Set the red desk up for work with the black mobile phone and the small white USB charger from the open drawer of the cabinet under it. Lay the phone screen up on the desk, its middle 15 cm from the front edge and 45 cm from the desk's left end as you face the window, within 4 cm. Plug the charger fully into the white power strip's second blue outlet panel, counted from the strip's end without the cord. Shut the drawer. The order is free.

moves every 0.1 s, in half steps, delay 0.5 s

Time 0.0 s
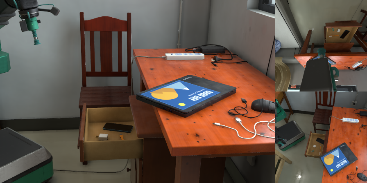C521 R410569550516599499469507595040e388530569

hold
R506506513496494499500
R517516531492482499500
R531526554486470498500
R540536570482460496500
R547542583478452495500
R549544588476450496500
R552546593474448496500
R552546593476448496500
R552544591477448494500
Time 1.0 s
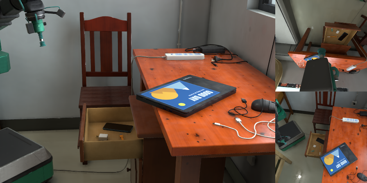C521 R415573558518598494455514588040e390532576

R552546591477446494500
R550544590477448494500
R552546593476448496500
R551546588476448496500
R551548588476448496500
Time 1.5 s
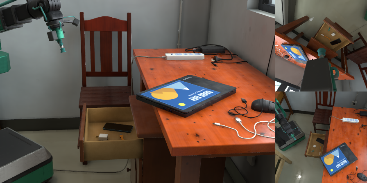C521 R428585581526595483422531554040e396544601

R550550590478446495500
R551552588478446497500
R548556583478448497500
R548560583479448499500
R545564580480448502500
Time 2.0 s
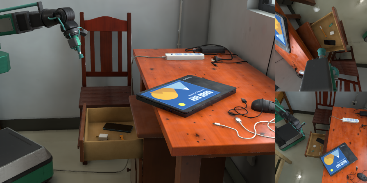C521 R442597604538590478409540505040e402557624

R547568576480448502500
R544574571482448505500
R543582567483448507500
R538588559484452510500
R534594549486454512500
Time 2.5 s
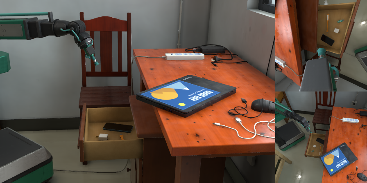C521 R456612626549585481419537454040e408571642

R528602537486458517500
R522608524489464520500
R513610511493470523500
R510612503492472525500
R508612501491474527500
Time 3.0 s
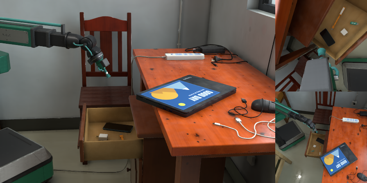C521 R467633643551586490447522419040e417588653

R508608501492476525500
R509594499495480522500
R507578498496482518500
R504552499496488513500
R500522500
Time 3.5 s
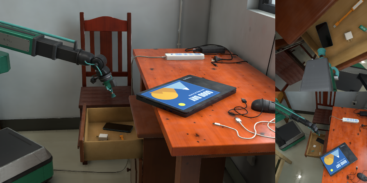C521 R472661647535593496471507404040e430609654

hold
hold
R500502500
R504512499503500505500
R507524498503500511500
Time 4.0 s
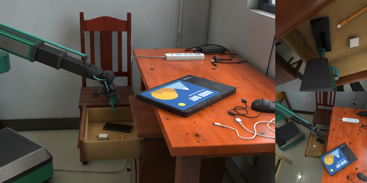C521 R474681647520598496486499401040e440626654

R512536496503500516500
R512546496502500520500
R512552496504500520500
R510554495505500518500
R508548496502500513500
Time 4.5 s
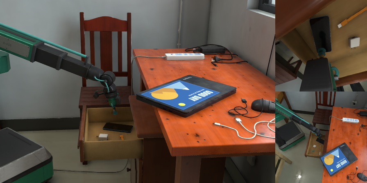C521 R474683647518598497486500401040e441628653

R504538499500500506460
R500528500
R500518500
hold
hold
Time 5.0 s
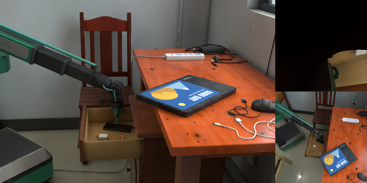C521 R477696646502600500486500401040e452638651

hold
R500500500
hold
hold
R496478499
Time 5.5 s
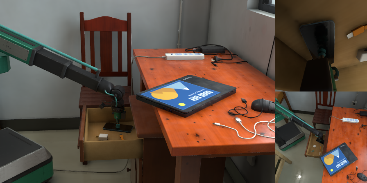C521 R477701646500600500486500401000e454644650

R488456498
R470444496
R458442495
R456432494499500496500
R461414496497500489500
R472402497497500484500
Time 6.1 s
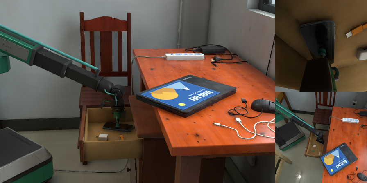C521 R477700646500600500486500401000e454643650

R484390497496498480500
R494386498497498478500
R502388501495496477500
R508384502493496477500
R509384505493494477500
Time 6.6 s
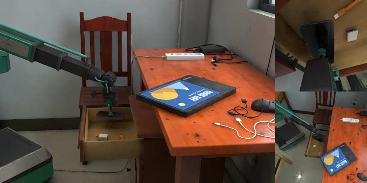C521 R467680645505600499486500401000e442627650

R509388505493494477500
R513386504494494475500
R517386506494492475500
R521388507493492477500
R531394508492492480500
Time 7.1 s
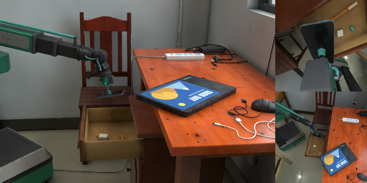C521 R466650645525597494488497401000e431602652

R542396512493492483500
R562408516495490490500
R576420519497490497500
R590440521499490504500
R599458524499490510500
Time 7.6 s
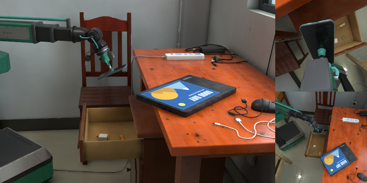C521 R471621646545589491494493400000e425581655

R609476527501490517500
R611488526501492521500
R611498526503492524500
R611506526503492524500
R610514525502492526500
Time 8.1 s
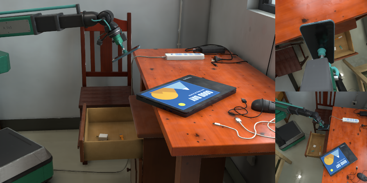C521 R487601650550586491501489401000e438563658

R608522525502494526500
R603536525503494528500
R592552522503494530500
R565566513502496526500
R538574506501500521500
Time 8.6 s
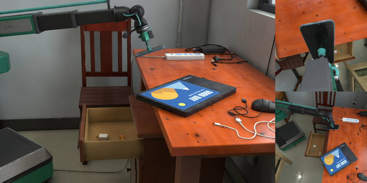C521 R518599657531595496512492401000e475557661

R520564502501500515500
R512544502501500511500
R506520502
R502506501
hold
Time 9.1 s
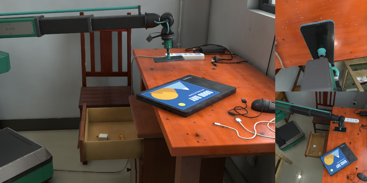C521 R541612661507600500517499402000e511564663

hold
hold
R500502500
R500506500
R500510500
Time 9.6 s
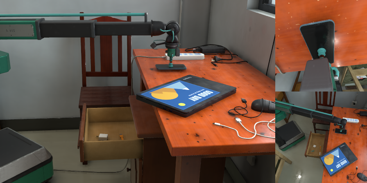C521 R543621662500600500517500401000e518573663

R500510500
R500510500
R500510500
R500510500
R500500500
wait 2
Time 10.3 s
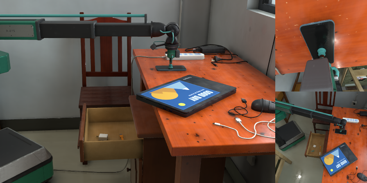C521 R543622661500600500517500401000e518575663

hold
hold
hold
R500500500500500500530
hold
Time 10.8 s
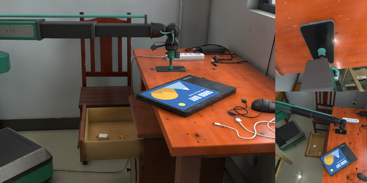C521 R543623661500600500517500401000e518575663

hold
hold
hold
hold
hold
hold
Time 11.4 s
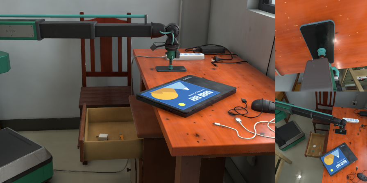C521 R543623661500600500517500401040e518575663

R494478500499506496500
R488454498499514489500
R475436492501522484500
R465434484502526480500
R447448474503530478500
R434466464505532478500
R426480457505534478500
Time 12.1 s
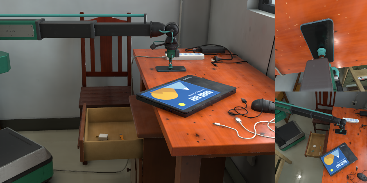C521 R543620661502600500514500401040e517574663

R424486456505532478500
R423492454505532478500
R419494450507532477500
R418496450507532477500
R416498449507532479500
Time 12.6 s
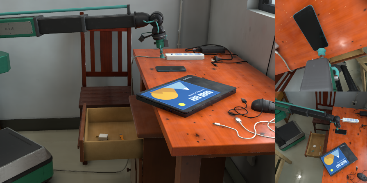C521 R530608655520598500489502401040e498563659

R415502451506534481500
R418508450508534482500
R419514450508536482500
R423520452509536486500
R426528457509536490500
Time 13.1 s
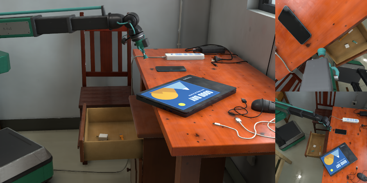C521 R511606644537593497464511407040e469564651

R433532459509536492500
R437542460510538495500
R442550464513538500500
R453558470513536504500
R458566474516536508500
